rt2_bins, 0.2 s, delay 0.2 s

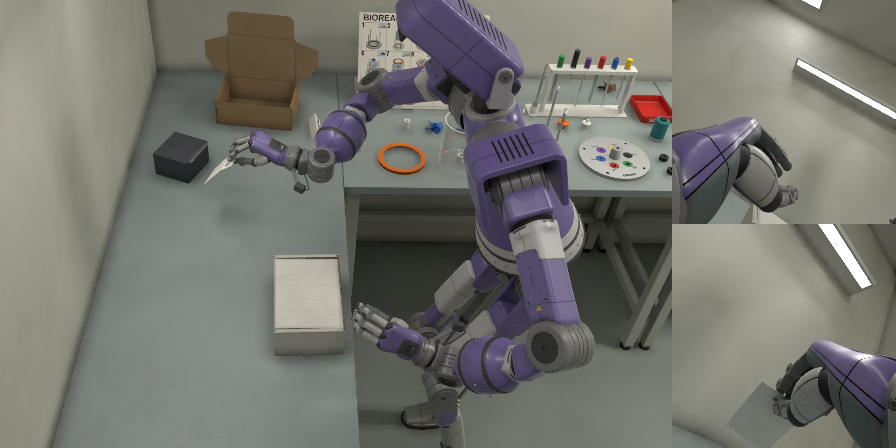R 590 -261 1002, 79 -30 -53, 50 -19 85, 0, tips 15 41 123, 24 53 125, 7 52 125, -10 42 56. L 329 223 949, 62 -79 4, -61 -50 -62, 20, tips 15 -29 124, 21 -64 125, 4 -64 126, -12 -65 122. Base. Camera 579 1244 2137, -13 -73 -67, -99 13 4

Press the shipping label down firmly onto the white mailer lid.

0 113 162 128 128 128 135 255 128 128 128 128 128 128 128 128 128 128 128 128 142 125 128 152 119 112 203 128 128 128 128 128 128 128 128 128 128 128 128 128 128 128
